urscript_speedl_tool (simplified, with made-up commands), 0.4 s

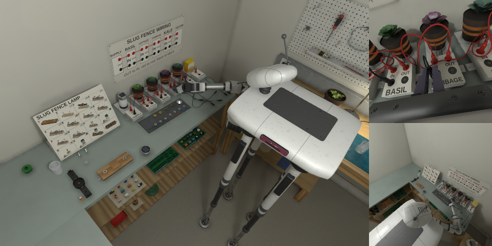R 36 1247 1417, -60 56 57, 70 1 72, 10. Base. Camera 2166, 7 76 65, 100 -9 0

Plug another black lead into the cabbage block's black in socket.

speedl(in_tool([0.029, 0.033, -0.006, 0.00, 0.00, 0.00]), a=5)
rq_move(255)
set_base([0.000, 0.000, 0.000])
